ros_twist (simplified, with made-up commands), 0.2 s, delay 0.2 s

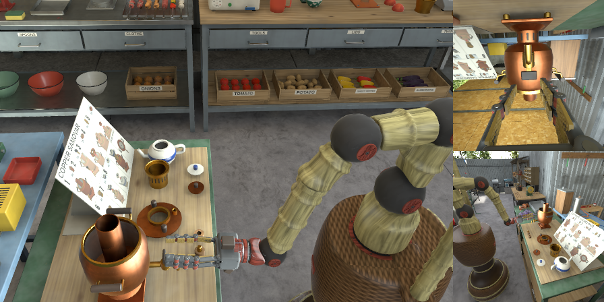R 629 150 175, 98 16 12, -16 99 0, 53. Camera 458 771 1072, 4 -76 -65, -100 -8 3

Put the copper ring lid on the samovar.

twist: {linear: {x: 0.007, y: -0.132, z: 0.020}, angular: {x: -0.06, y: 0.70, z: -0.09}}
gripper: {position: 0.092}
